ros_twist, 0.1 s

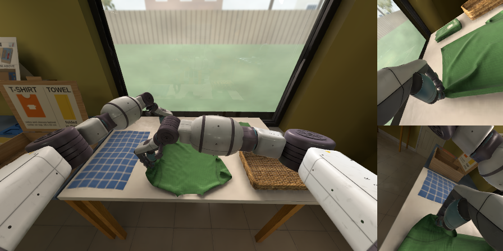R 622 191 77, 0 2 -100, 28 96 1, 0, tips 20 46 154, 25 65 155, 6 60 154. L 970 154 50, 6 3 -100, -37 93 0, 0, tips 22 -50 154, 29 -68 155, 5 -61 155. Base. Head 0 35. Camera 233 0 580, 82 0 -57, 0 -100 0

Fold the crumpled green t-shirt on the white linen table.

right_twist: {linear: {x: 0.000, y: -0.017, z: 0.015}, angular: {x: 0.00, y: 0.00, z: 0.00}}
right_gripper: {position: 0.000}
right_thumb: {thumb_x: 0.000, thumb_y: 0.000, thumb_z: 0.000}
right_index: {index_x: 0.000, index_y: 0.000, index_z: 0.000}
right_middle: {middle_x: 0.000, middle_y: 0.000, middle_z: 0.000}
left_twist: {linear: {x: 0.000, y: -0.009, z: 0.011}, angular: {x: 0.00, y: 0.00, z: 0.00}}
left_gripper: {position: 0.000}
left_thumb: {thumb_x: 0.000, thumb_y: 0.000, thumb_z: 0.000}
left_index: {index_x: 0.000, index_y: 0.000, index_z: 0.000}
left_middle: {middle_x: 0.000, middle_y: 0.000, middle_z: 0.000}
cmd_vel: {linear: {x: 0.000, y: 0.000}, angular: {z: 0.00}}
head: {pan: 0.00, tilt: 0.00}
